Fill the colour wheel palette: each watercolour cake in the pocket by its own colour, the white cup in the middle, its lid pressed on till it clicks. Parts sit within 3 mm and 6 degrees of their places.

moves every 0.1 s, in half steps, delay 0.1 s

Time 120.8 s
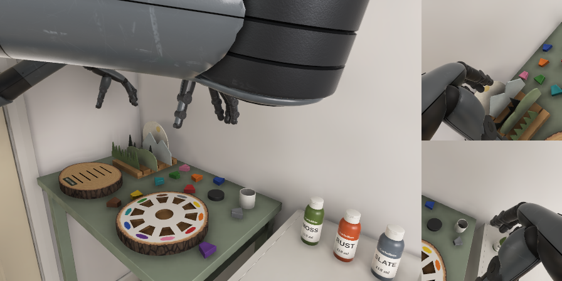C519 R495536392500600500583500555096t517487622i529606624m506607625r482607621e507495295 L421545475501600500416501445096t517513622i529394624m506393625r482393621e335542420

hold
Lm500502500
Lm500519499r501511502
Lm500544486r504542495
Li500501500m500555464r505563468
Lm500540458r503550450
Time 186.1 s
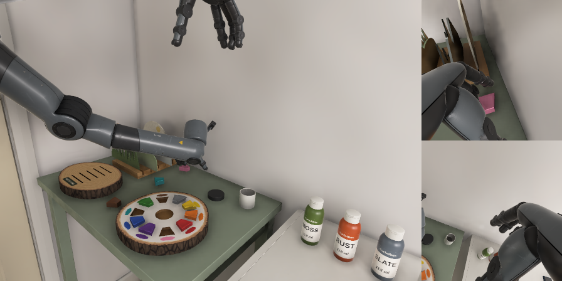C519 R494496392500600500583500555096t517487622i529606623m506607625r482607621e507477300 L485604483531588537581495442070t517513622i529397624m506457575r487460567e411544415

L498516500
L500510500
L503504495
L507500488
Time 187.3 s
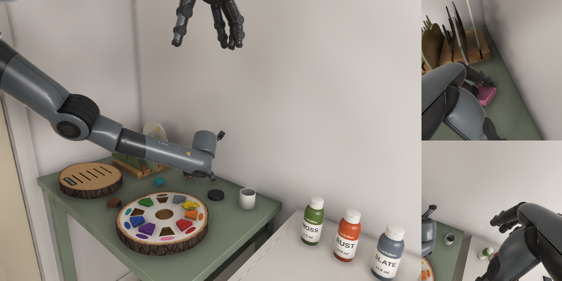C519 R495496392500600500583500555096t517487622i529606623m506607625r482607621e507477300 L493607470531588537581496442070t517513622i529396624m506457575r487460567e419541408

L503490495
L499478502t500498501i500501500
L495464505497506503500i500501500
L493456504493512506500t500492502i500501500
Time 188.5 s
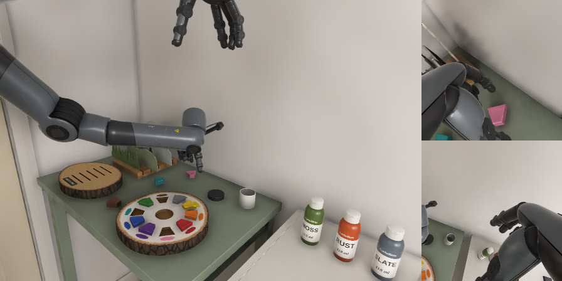C519 R495496392500600500583500555096t517487622i529606623m506607625r482607621e507477300 L486598472514599505543499410041t517492624i527414625m506457575r487460567e404546419

L485500506493530522500t500494500i499507500m500500498r500500498
L491500504496524516500t500498500i500504500m500499500r500500501
L495500503498514509500t500493500i499505500r500500501
L498498500t500498500i500505500m500500501r500500501
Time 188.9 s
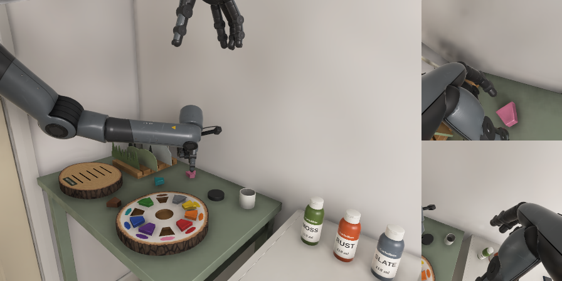C519 R495496392500600500583500555096t517487622i529606623m506607625r482607621e507477300 L483598473500600500524500403032t517487624i526421625m506456574r487460567e402545422

Lt500497500
Lt500501500i500501500
Lt500495499i499505499m500500499r500500499
Lt500499500i500501500m500500501
L500502500500498500500t500497500i500503500m500500499
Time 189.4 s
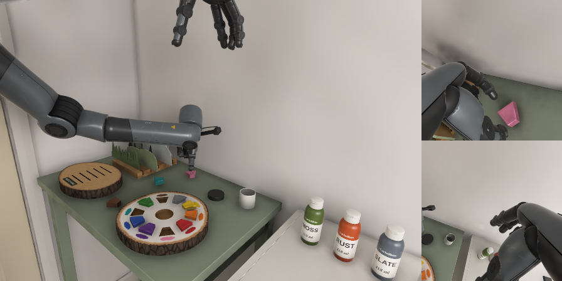C519 R495496392500600500583500555096t517487622i529606623m506607625r482607621e507477300 L483598473500600500523500403023t517482623i526428624m506456575r487460566e402545422

L502504500500492500500t500500501i500498500m500500501
L502508500500484500500r500500501
L502510501500478500500i500498500
L504510501502478500500t500500499
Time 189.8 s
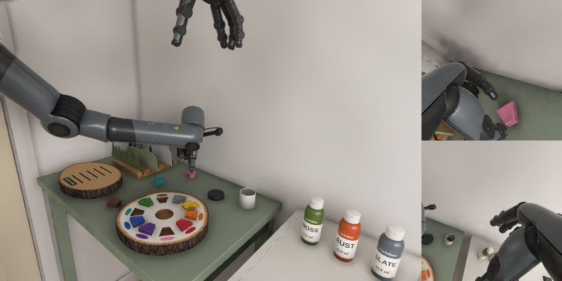C519 R494496392500600500583500555096t517487622i529606623m506607625r482607621e507477300 L484600474500600500533500406024t517482624i526426625m506456575r487460567e406544420

L504518501502482500500
L500524502500484500500m500500499
L500522500
L500516500
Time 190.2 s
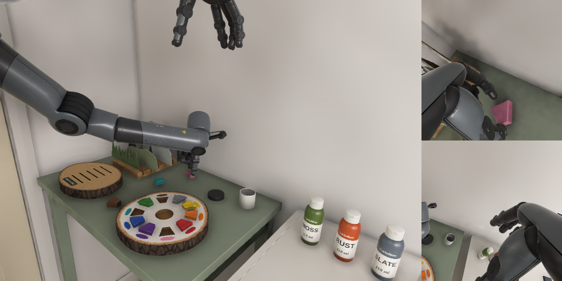C519 R495496392500600500583500555096t517487622i529606623m506607625r482607621e507477300 L484604474500600500544500410024t517482623i526426625m506456575r487460567e411541418

L500512500
L500508500t500498500i500502500
L500504500t500496500i500504500
L500502500
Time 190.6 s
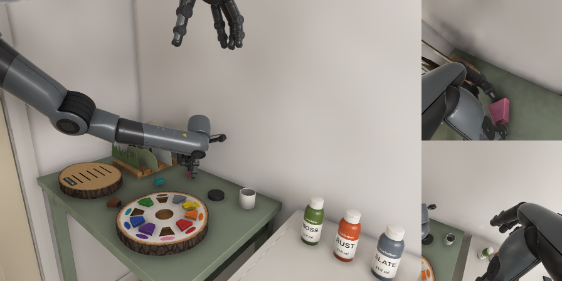C519 R494496392500600500583500555096t517487622i529606623m506607625r482607621e507477300 L484606474500600500544500410022t517480623i526428625m506456575r487460567e412541418

L500502500t500496500i500504500
Li500504500
Lt500497500i500504500
Lt500497500i500504500
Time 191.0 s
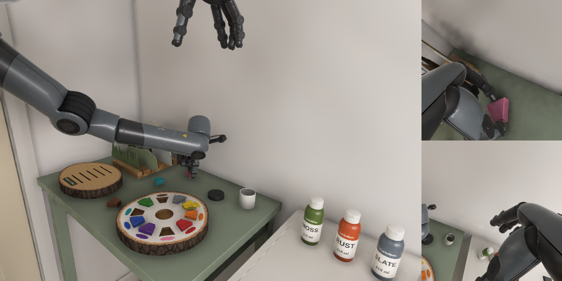C519 R495496392500600500583500555096t517487622i529606623m506607625r482607621e507477300 L484606474500600500543500410016t517477623i525432625m506456575r487460567e412541417

Lt500499500i500501500
Lt501495499i500505498m500500498r500500498
L500494498t501490498i499510497m500500497r500500497
L499462496500506500500t501489498i499510497m500500497r500500497
L500430492500514500500t501489498i499510498m500500497r500500497
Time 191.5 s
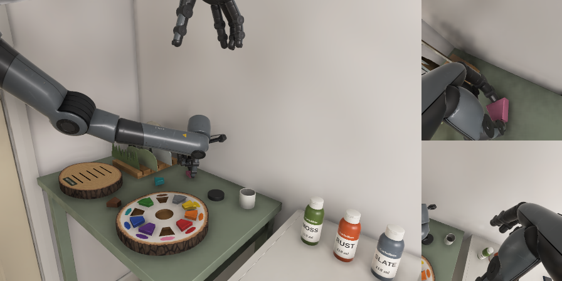C519 R495496392500600500583500555096t517487622i529606623m506607625r482607621e507477300 L484603473500600500542500409014t516475623i525433624m506456572r487460564e410542418

L498436484500530500500m500500497r500500497
L496460474502546500500m500500497r500500497
L496482468502554501500i499511497m500500497r500500497e431522519
L497494470500556500500
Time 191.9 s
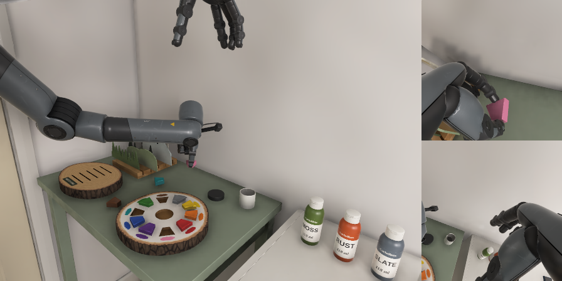C519 R494496392500600500583500555096t517487622i529606623m506607625r482607621e507477300 L484593468500600502513502401014t516475623i525433625m506456568r487460561e398547422

L497500470500554500500m500500497r500499497
L497502470500554500500
L499502469500554500500
L497500470501554498500t503489498m500499498r500499499
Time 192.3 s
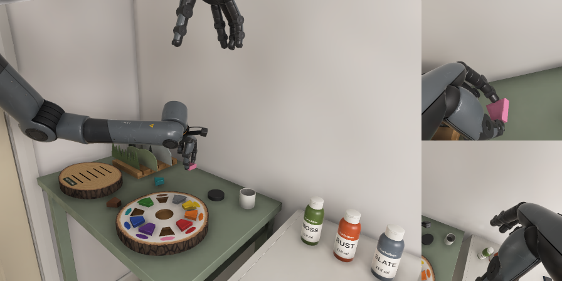C519 R495496392500600500583500555096t517487622i529606623m506607625r482607621e507477300 L483593462501600502472502404014t516475623i525433625m506456565r487459558e385549425

L497500470501554498500
L497500470500554498500
L497500472500554498500e453484526
L497500472500554498500e456478529
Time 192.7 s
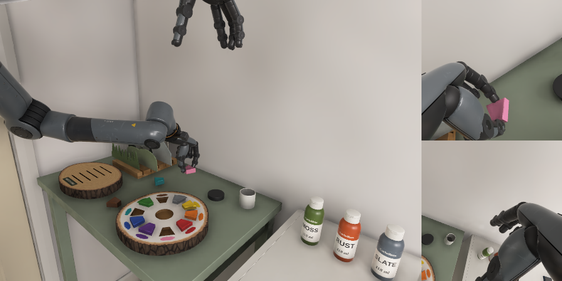C519 R494496392500600500583500555096t517487622i529606623m506607625r482607621e507477300 L483593455503600503436504423015t517475623i525433625m506455564r487458557e374547429

L497500472500554498500
L497500472500554498500
L497500472498554499500
L497500472498554499500
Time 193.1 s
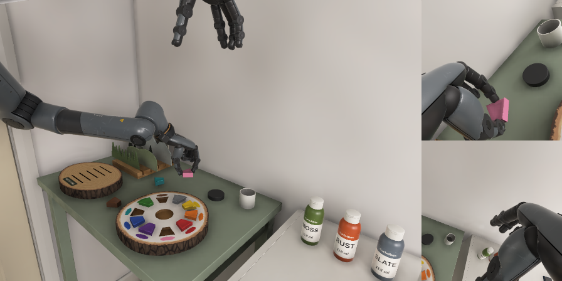C519 R494496392500600500583500555096t517487622i529606623m506607625r482607621e507477300 L482593449505600502411505455015t517475623i525433625m506455564r487458557e367542435

L497498472500554498500
L497498472500554498500
L498500474498554499500
L498498474498554499500
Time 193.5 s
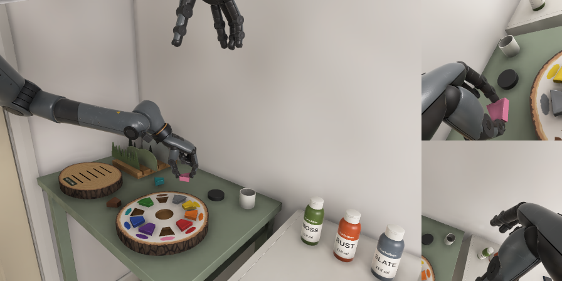C519 R494496392500600500583500555096t517487622i529606623m506607625r482607621e507477300 L481593442506600500400506495015t517475623i525433625m506455564r487458557e365534442

L497498472498554499500
L498498467498554499500
L498498457498552499500
L498498441496554499500
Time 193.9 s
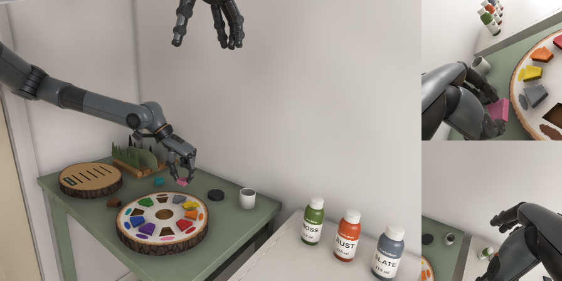C519 R495496392500600500583500555096t517487622i529606623m506607625r482607621e507477300 L481593434507600497406508534015t517475623i525433625m506455564r487458557e369525448

L494498417496554501500
L493498397498554500500
L492500383498550499500
L493498378498546499500
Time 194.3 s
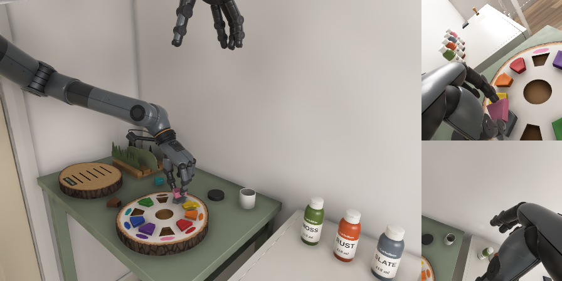C519 R495496392500600500583500555096t517487622i529606623m506607625r482607621e507477300 L479593413506600493427509568015t517475623i525433625m506455564r487458557e375525448

L491500381498544500500
L491502389498542500500e549512488
L493510413498534500500
L497514439498522500500
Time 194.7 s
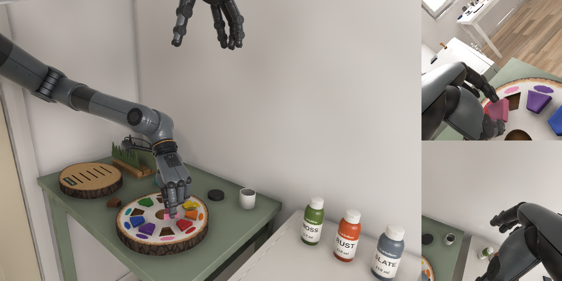C519 R495496392500600500583500555096t517487622i529606623m506607625r482607621e507477300 L477594390504600491451509586015t517475623i525433625m506455564r487458557e384528446

L498510467498512500500
hold
hold
hold
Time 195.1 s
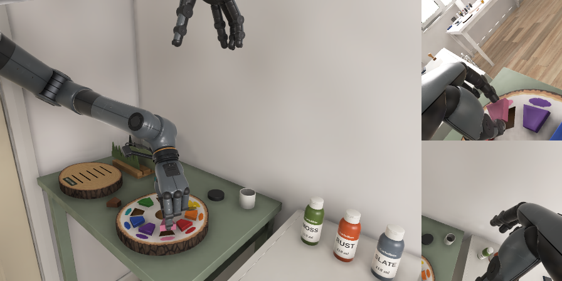C519 R494496392500600500583500555096t517487622i529606623m506607625r482607621e507477300 L477596386503599490455510589015t517475623i525433625m506455564r487458557e386529444

hold
hold
L498508499
L495516497
L496516499
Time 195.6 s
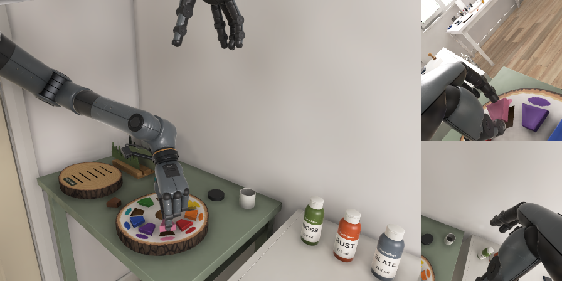C519 R495496392500600500583500555096t517487622i529606623m506607625r482607621e507477300 L476597386503599490455510589015t517475623i525433625m506455564r487458557e386530444

L498512500
L498508500
L499504502500502500500
L499502504
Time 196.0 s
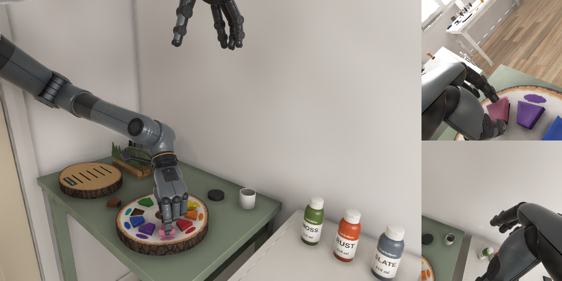C519 R495496392500600500583500555096t517487622i529606623m506607625r482607621e507477300 L476599386503599490456510589015t517475623i525433625m506455564r487458557e386530444

L499500506502500501500
L500502502509500502500
L501502498515500502500
L501502496513500503500
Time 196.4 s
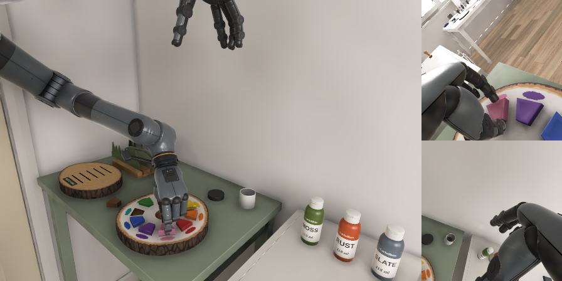C519 R494496392500600500583500555096t517487622i529606623m506607625r482607621e507477300 L476600387502600496456504590014t517475623i525433625m506455564r487458557e387530444

L499502496509500502500t501492498i499508498r500499499
Lt501497499i500503499r500500499
Lt500501500i500499500r500501500
L500498500t500501500i500499500r500501501
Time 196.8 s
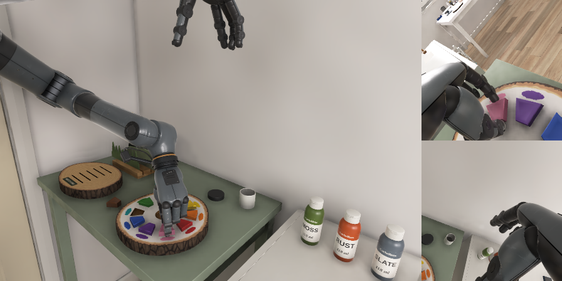C519 R495496392500600500583500555096t517487622i529606623m506607625r482607621e507477300 L476600386501600500456500590016t516476623i525432625m506455564r487458556e388530443

Lt500502500i500498500
Lt500502500i500498500
Lt500505500i500495500m500500502r500500501
Lm500501505r500501505
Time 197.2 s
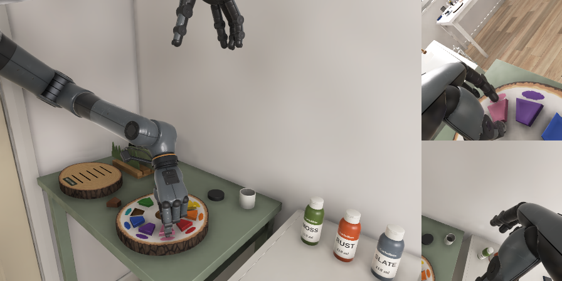C519 R495496392500600500583500555096t517487622i529606623m506607625r482607621e507477300 L476600386501600500456500590020t516479623i526429625m506455564r487458558e388530443

Lm500502507r500502506
L499496502m500501507r500501506
L496480517500510500500m500500506r500500504
L493468537500522500500r500500503
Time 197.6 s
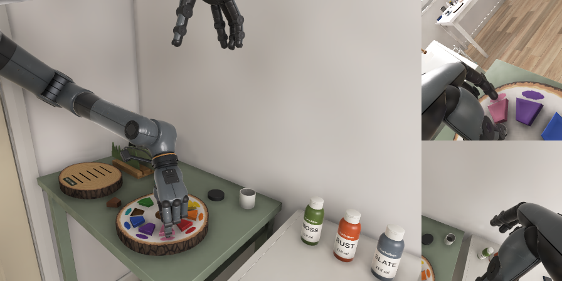C519 R495496392500600500583500555096t517487622i529606623m506607625r482607621e507477300 L476598388501600500458500591024t516482623i526426625m506457573r487460565e388528444

L488474561500536500500
L482490579500548502500
L480496587499552502500
L481498589498554500500
